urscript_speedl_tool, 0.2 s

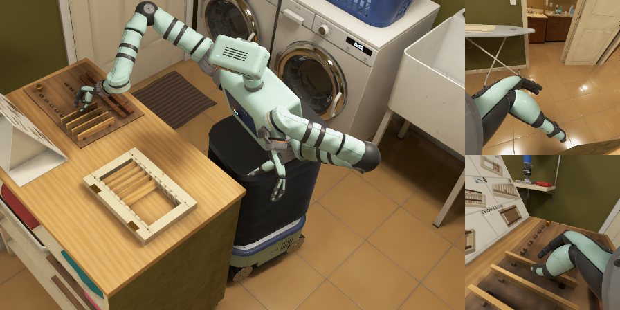R -435 1451 1506, -44 79 -43, -69 0 72, 8, tips 13 25 105, 13 54 106, 5 37 62. L 207 1249 1012, -59 69 -41, -73 -25 63, 81, tips 13 10 103, 18 -89 104, 3 -89 105. Base. Camera 1505, 7 74 67, 100 -10 0

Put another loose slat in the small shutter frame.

speedl(in_tool([-0.028, 0.003, 0.026, 0.00, 0.00, 0.00]), a=5) # right
rq_move(247) # right
set_thumb([0.000, 0.026, 0.000]) # right
set_index([0.005, -0.035, 0.000]) # right
set_middle([0.000, 0.000, 0.000]) # right
speedl(in_tool([0.000, 0.000, 0.000, 0.00, 0.00, 0.00]), a=5) # left
rq_move(0) # left
set_thumb([0.000, 0.000, 0.000]) # left
set_index([0.000, 0.000, 0.000]) # left
set_middle([0.000, 0.000, 0.000]) # left
set_base([0.000, 0.000, 0.00])
